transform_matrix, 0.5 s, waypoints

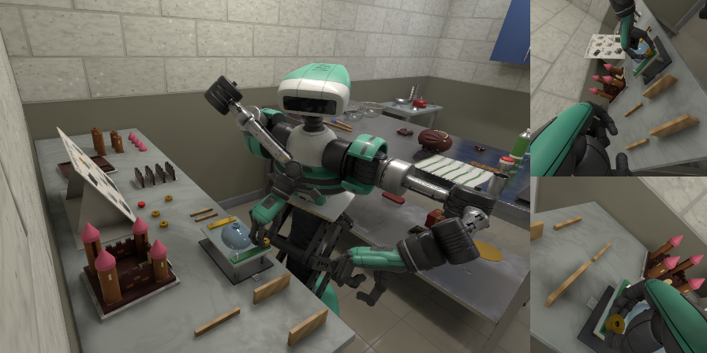R 401 76 94, 0 0 -100, 98 -20 0, 21, tips 16 28 124, 25 62 125, 7 66 125, -10 43 56, -22 41 51. L 519 367 187, 39 -13 -91, -4 99 -16, 16, tips 17 -26 107, 17 -69 108, 6 -44 74, -10 -40 66, -21 -39 60. Base. Camera 987 482 658, -72 -53 -45, -61 79 7
right matrix: 0.197 0.980 0.000 0.401 0.980 -0.197 0.003 0.076 0.003 -0.001 -1.000 0.094; gripper: 0.021; thumb: 0.016 0.028 0.124; index: 0.025 0.062 0.125; middle: 0.007 0.066 0.125; ring: -0.010 0.043 0.056; little: -0.022 0.041 0.051
left matrix: -0.918 -0.044 0.394 0.519 -0.105 0.985 -0.134 0.367 -0.382 -0.164 -0.910 0.187; gripper: 0.016; thumb: 0.017 -0.026 0.107; index: 0.017 -0.069 0.108; middle: 0.006 -0.044 0.074; ring: -0.010 -0.040 0.066; little: -0.021 -0.039 0.060
base: 0.000 0.000 0.000

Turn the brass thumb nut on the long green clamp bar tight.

right matrix: 0.944 0.330 0.010 0.402 0.330 -0.944 -0.012 0.075 0.006 0.014 -1.000 0.094; gripper: 0.006; thumb: 0.012 0.044 0.119; index: 0.023 0.054 0.123; middle: 0.006 0.057 0.122; ring: -0.011 0.042 0.056; little: -0.021 0.041 0.051
left matrix: -0.918 -0.044 0.394 0.519 -0.104 0.986 -0.133 0.366 -0.383 -0.163 -0.909 0.187; thumb: 0.017 -0.025 0.107; little: -0.021 -0.039 0.059
